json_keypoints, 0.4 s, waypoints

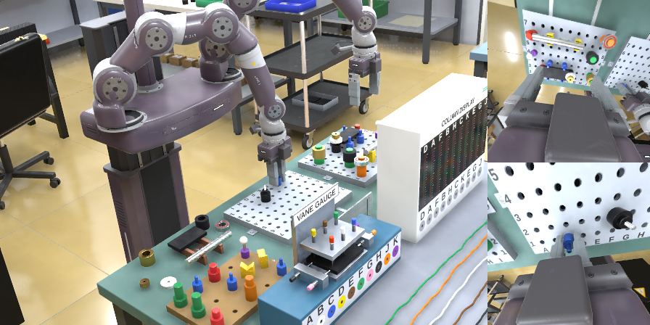R 291 137 38, 0 0 -100, 0 -100 0, 21. L 403 423 216, 0 0 -100, 0 -100 0, 94. Base. Camera 1320 -1019 892, -63 63 -46, 74 67 -10
{"right": {"points": [290.4, 137.7, 157.8, 290.8, 157.9, 37.8, 290.7, 116.9, 37.9]}, "left": {"points": [403.5, 423.5, 335.6, 403.3, 366.3, 215.7, 403.3, 480.3, 215.5]}, "base": [0.0, 0.0, 0.000]}

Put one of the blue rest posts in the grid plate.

{"right": {"points": [290.5, 138.1, 156.4, 290.5, 162.9, 36.1, 290.3, 111.0, 36.6]}, "left": {"points": [403.7, 424.0, 335.2, 403.6, 366.9, 215.3, 403.6, 480.9, 215.2]}, "base": [0.0, 0.1, 0.000]}
